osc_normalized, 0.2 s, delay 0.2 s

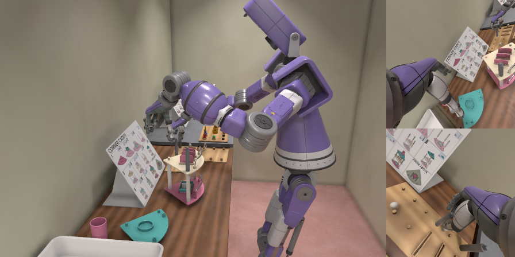R 560 -372 884, -1 1 -100, 97 26 0, 31, tips 15 24 124, 24 69 125, 6 70 125, -10 41 66. L 477 317 1172, 0 0 -100, -82 57 0, 96, tips 15 12 123, 24 -105 124, 6 -106 125, -10 -41 66. Base. Camera 202 1408 1566, 14 -94 -32, -99 -14 -1

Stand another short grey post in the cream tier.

[-0.002, -0.002, -0.005, 0.000, 0.000, 0.000, 0.67, 0.001, 0.014, 0.000, 0.001, -0.026, 0.000, 0.000, -0.024, 0.000, 0.000, 0.000, 0.000, 0.000, 0.000, 0.000, 0.000, 0.000, 0.000, -1.00, 0.000, 0.000, 0.000, 0.000, 0.000, 0.000, 0.000, 0.000, 0.000, 0.000, 0.000, 0.000, 0.000, 0.000, 0.000]
